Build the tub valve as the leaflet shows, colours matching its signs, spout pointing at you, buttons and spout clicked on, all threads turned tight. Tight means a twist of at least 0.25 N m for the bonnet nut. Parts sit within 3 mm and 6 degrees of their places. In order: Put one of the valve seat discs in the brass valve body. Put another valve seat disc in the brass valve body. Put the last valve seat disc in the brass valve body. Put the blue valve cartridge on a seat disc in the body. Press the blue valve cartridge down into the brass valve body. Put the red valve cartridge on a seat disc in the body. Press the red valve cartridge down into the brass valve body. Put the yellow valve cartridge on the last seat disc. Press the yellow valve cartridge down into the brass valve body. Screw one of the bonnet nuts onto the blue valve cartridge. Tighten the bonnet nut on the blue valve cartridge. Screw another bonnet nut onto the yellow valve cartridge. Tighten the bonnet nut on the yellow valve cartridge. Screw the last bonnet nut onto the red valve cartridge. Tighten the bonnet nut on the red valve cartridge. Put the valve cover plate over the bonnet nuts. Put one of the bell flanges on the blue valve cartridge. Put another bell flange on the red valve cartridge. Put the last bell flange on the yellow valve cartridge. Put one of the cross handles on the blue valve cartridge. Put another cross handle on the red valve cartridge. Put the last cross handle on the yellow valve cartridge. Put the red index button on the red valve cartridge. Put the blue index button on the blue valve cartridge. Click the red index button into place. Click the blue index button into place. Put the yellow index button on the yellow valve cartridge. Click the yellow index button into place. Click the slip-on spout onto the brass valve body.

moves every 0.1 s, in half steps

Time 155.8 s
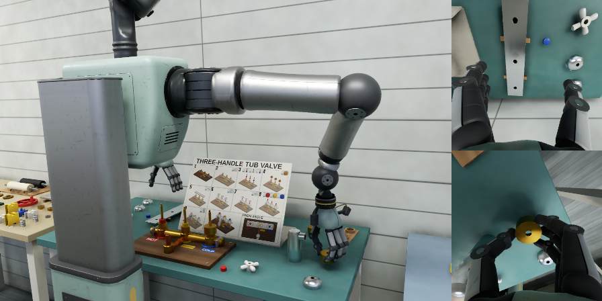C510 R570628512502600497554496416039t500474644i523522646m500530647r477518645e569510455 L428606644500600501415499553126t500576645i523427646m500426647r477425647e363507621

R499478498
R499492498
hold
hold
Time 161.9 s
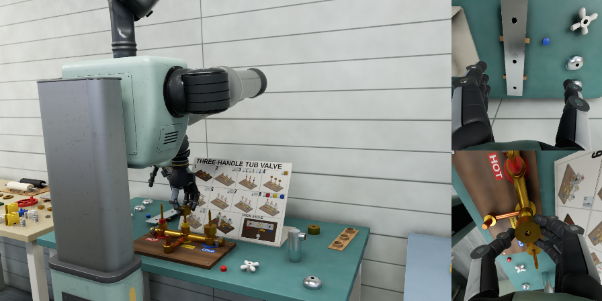C510 R460607564504600504556494582039t500473645i523521645m500529647r477519645e521500562 L427606644500600501415499553126t500576645i523427646m500426647r477425647e363508621

R502514499
R503522497
R502528496
R500532497
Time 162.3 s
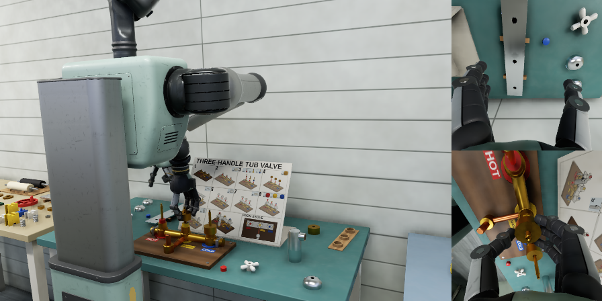C510 R460612564504600504556494582039t500473645i523522646m500529647r477519645e520504563 L427606644500600501415499553126t500576645i523427646m500426647r477425647e363508621

R500532497
R500528497
R500520497
R500512497
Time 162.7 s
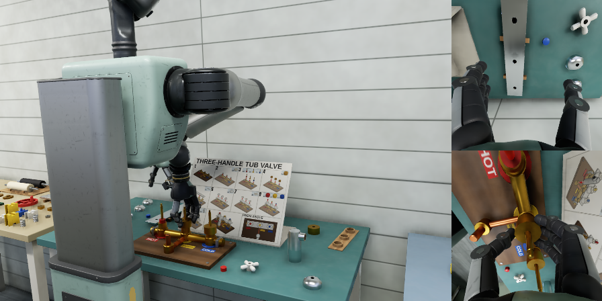C510 R460618564505600504556494582039t500473645i523522646m500529647r477519645e519509563 L427606644500600501415499553126t500576645i523427646m500426647r477425647e363508621

R500506497
R500504497
hold
R502500496
Ri500496499m500485496r500499500
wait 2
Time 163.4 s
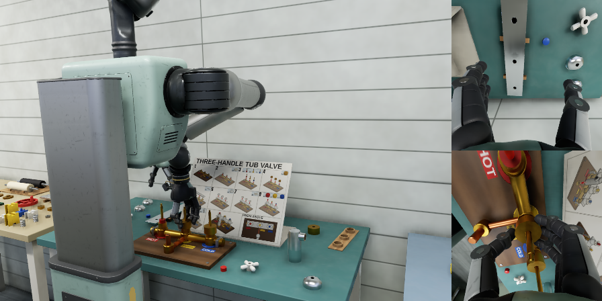C510 R460619564504600504556494582039t500473645i523522646m500530647r477518645e519510563 L427606644500600501415499553126t500576645i523427646m500426647r477425647e363508621

R500500497500544500500
R499500498500586500500
R499500498502604499500
R497500500502604499500e490506504
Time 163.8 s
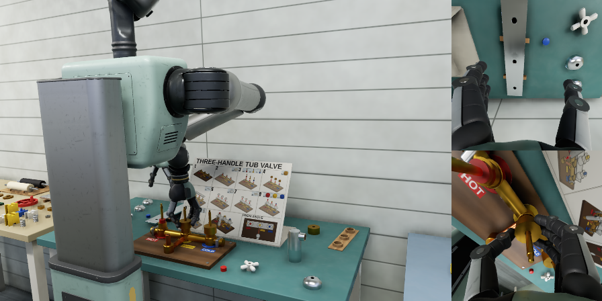C510 R459619564506600502589494545039t500473645i523521646m500529647r477518645e519513563 L427606644500600501415499553126t500576645i523427646m500426647r477425647e363508621

R497500500500606500500t500511498e488492505
R498500501500602500500
R498500501502604499500t500512497e498496501
R501500502502606499500t500511497
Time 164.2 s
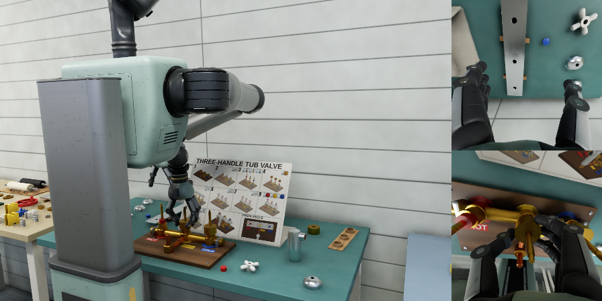C510 R459619565506600498595494469039t500473645i523521646m500529647r477518645e518513563 L427606644500600501415499553126t500576645i523427646m500426647r477425647e363508621

R501500502502604499500e513512494
R503500503500604500500
R504500502500604500500t500510498i500497499m500486497r500501500e510508494
R504500502500604500500e507496496
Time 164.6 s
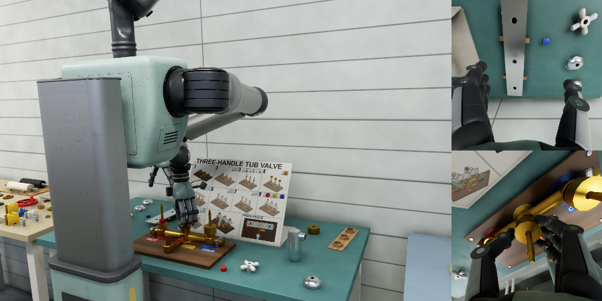C510 R459619565503600495546494411039t500473645i523521646m500529647r477518645e521515562 L427606644500600501415499553126t500576645i523427646m500426647r477425647e363508621

R505500503499606498500
R507500502500604500500t500509498
R508500501502602499500e522518486
R507500499502604499500t500508498m500487497e515498493
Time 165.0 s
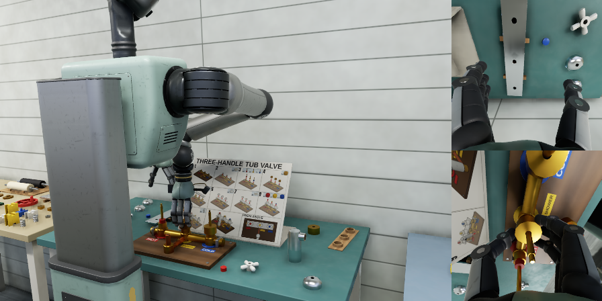C510 R459619566499600495470495405039t500474645i523522646m500530647r477519645e525518559 L427606644500600501415499553126t500576645i523427646m500426647r477425647e363508621

R507500499500604500500
R509500498500604500500e519516486
R507500496500604500500m500485496e519518486
R507500496500604500500e510500494
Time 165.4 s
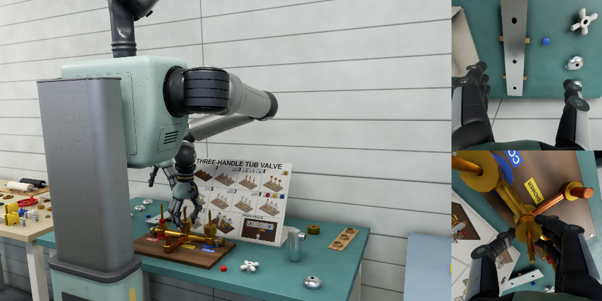C510 R460619566496600498411496454039t500474645i523522646m500530647r477519645e529520557 L427606644500600501415499553126t500576645i523427646m500426647r477425647e363508621

R506500495500602500500e507496496
R506500495502602499500
R506500495500606500500e506506495
R505500493500606500500e498496501
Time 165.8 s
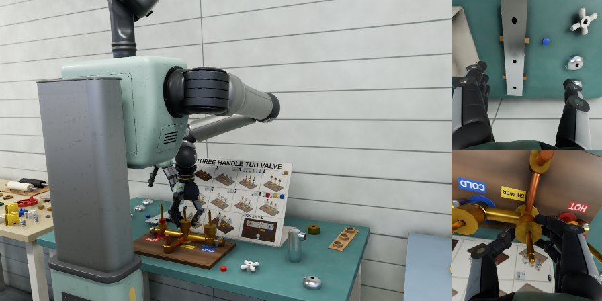C510 R460619565496600502404496529039t500474645i523522646m500530647r477519645e530520556 L427606644500600501415499553126t500576645i523427646m500426647r477425647e363508621

R505500493500602500500e493496504
R502500493500604500500t500506499i500497499m500489498e488492508
R502500493502604499500t500502500i500499500m500496500
R502500493502592499500t500499500i500501500m500501500e488506505
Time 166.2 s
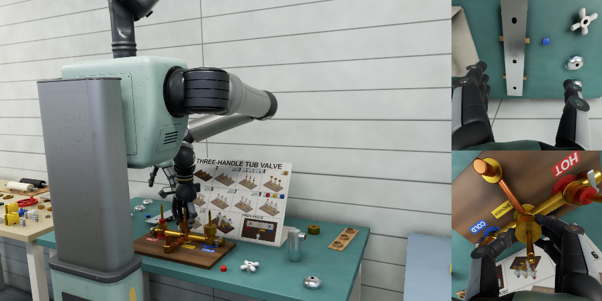C510 R460619565499600505452495587040t500473645i523522646m500530647r477519645e528519558 L427606644500600501415499553126t500576645i523427646m500426647r477425647e363508621

R503500497500520500500r500501500
R503500500500440500500t500499500i500501500r500502500
R503500500500404500500t500499500i500501500m500501500
R502500499500398500500t500497500i500502500m500503500r500504500
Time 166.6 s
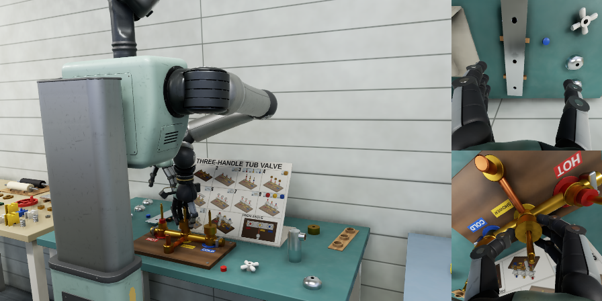C510 R461620565498600504434496575043t500472645i523525646m500532647r477520645e528518558 L427606644500600501415499553126t500576645i523427646m500426647r477425647e363508621

R501498502500396500500t500493500i500507500m500507500r500510501e503474503
R498498501498396501500t500491500i500512500m500509499r500514501
R498498501498398501500m500506499e491472508
R498498501500398500500i500505500m500501499
